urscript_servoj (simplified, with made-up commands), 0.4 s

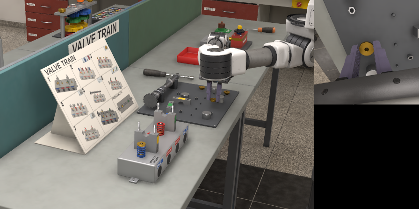R joints -56 91 96 139 -86 -85 8, 547 -77 916, 0 -1 -100, 100 -3 0, 24. Torso joints 690. Base. Camera 146 1753 1671, 30 -87 -39, -94 -34 3
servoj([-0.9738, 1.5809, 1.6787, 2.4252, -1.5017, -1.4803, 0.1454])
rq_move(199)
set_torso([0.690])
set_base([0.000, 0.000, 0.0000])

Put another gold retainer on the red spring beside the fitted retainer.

servoj([-1.2404, 1.6467, 1.5400, 2.4028, -1.6556, -1.5267, 0.4370])
rq_move(255)
set_base([0.000, 0.000, -0.0001])
